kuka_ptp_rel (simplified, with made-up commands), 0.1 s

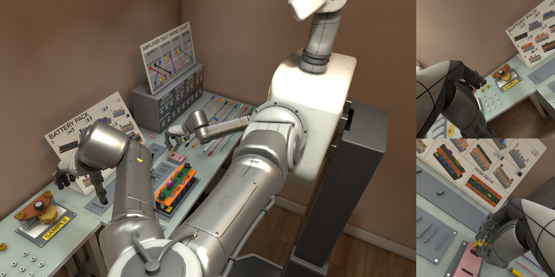R joints 16 31 -48 96 -2 -59 59, 595 -195 70, 6 -1 -100, 100 0 6, 6, tips 17 39 133, 28 61 134, 7 62 135, -11 44 64. L joints -16 97 6 144 53 -58 64, 464 401 423, 0 0 -100, -100 0 0, 104, tips 9 10 133, 25 -112 135, 7 -113 135, -11 -113 131. Torso joints 929. Base. Camera -19 739 1013, 33 -71 -62, -89 -46 5

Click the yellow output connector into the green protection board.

R: PTP_REL {A1 -0.51, A2 -0.88, A3 -0.64, A4 3.28, A5 -1.23, A6 -3.63, A7 0.33}
R: GRIP(0.0)
R: SET_middle({middle_x 0.3, middle_y -1.0, middle_z -0.6})
R: SET_ring({ring_x 0.0, ring_y 0.3, ring_z -1.1})
L: PTP_REL {A1 0.06, A2 0.05, A3 -0.07, A4 -0.02, A5 0.01, A6 0.04, A7 0.03}
